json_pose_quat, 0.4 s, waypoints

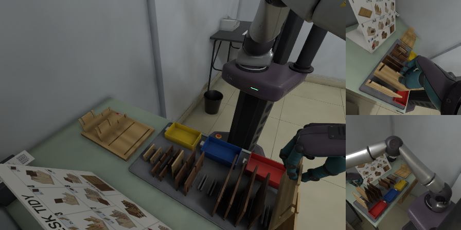R 472 368 237, 0 0 -100, 34 -94 0, 0, tips 16 40 124, 22 56 125, 4 55 124, -10 40 66, -21 39 60. Base. Camera 767 361 558, -44 -61 -66, -79 61 -5
{"arm": {"position": [0.472, 0.368, 0.237], "rotation": [0.001, -0.985, -0.175, 0.000], "gripper": 0.000, "thumb": [0.016, 0.040, 0.124], "index": [0.022, 0.056, 0.125], "middle": [0.004, 0.055, 0.124], "ring": [-0.010, 0.040, 0.066], "little": [-0.021, 0.039, 0.060]}, "base": [0.000, 0.000, 0.000]}

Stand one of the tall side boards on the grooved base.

{"arm": {"position": [0.471, 0.368, 0.315], "thumb": [0.017, 0.053, 0.119], "index": [0.021, 0.050, 0.123], "middle": [0.005, 0.049, 0.121], "ring": [-0.010, 0.041, 0.066]}}
